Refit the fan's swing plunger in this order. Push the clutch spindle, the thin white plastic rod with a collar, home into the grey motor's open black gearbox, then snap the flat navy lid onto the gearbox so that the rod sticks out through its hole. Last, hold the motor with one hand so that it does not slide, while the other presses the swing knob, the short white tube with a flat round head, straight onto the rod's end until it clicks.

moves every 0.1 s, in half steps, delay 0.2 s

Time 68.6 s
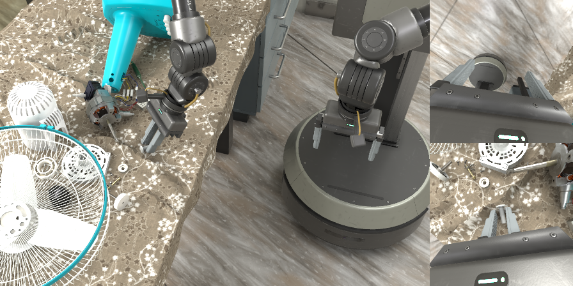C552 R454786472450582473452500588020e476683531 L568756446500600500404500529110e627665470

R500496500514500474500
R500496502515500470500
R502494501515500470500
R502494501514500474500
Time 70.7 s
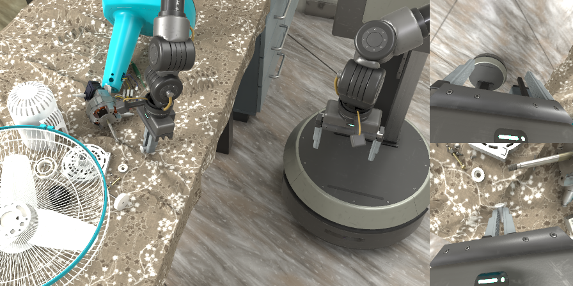C552 R455787473475596487453500588010e476683531 L568756446500600500404500529110e627665470

hold
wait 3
R499492502
R499478502
R500454500
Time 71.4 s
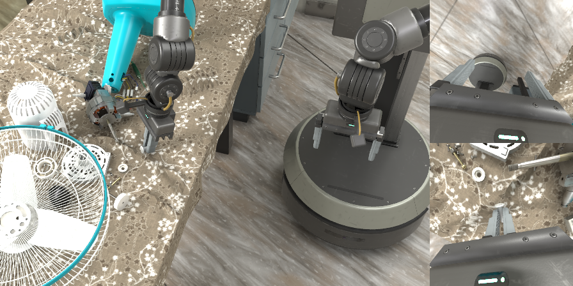C552 R455787473476596487452500588009e476683531 L568756446500600500404500529110e627665470

R500434500
R491422506500502502500e505464528
R477424514499502504500
R455434527496502509500
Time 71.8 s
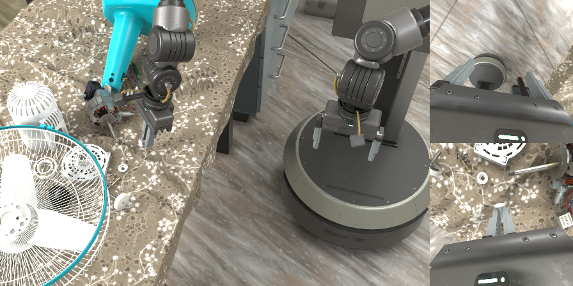C552 R454777473475596487452500588009e477677535 L568756446500600500404500529110e627665470

R434444540495502512500
R422452551494504516500
R414456553492504516500
R414466551492504518500
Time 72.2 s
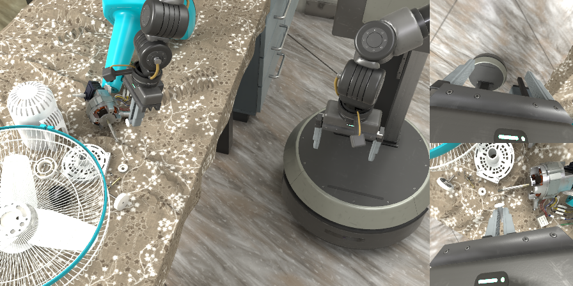C552 R444764479469594484453500588009e475673547 L568756446500600500404500529110e627665470

R415478549492504518500
R419496542492504516500
R424510536494504516500
R429520531494502516500
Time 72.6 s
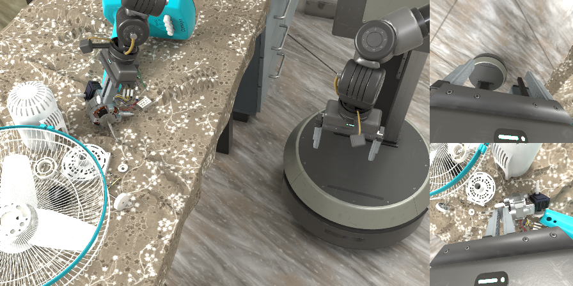C552 R426758490458588480456499590009e472675560 L568756446500600500404500529110e627665470

R437522527493502514500
R454518521494502510500
R470510513497502507500
R487504505
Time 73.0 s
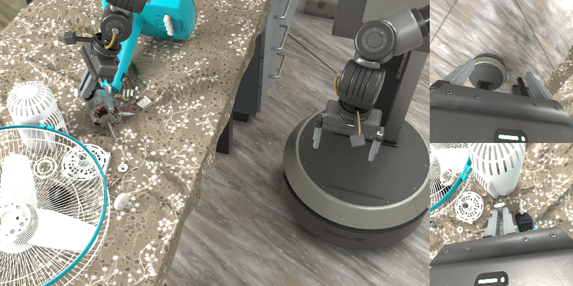C552 R414761496450583477457499590009e469681565 L568756446500600500404500529110e627665470

hold
hold
hold
R495502503
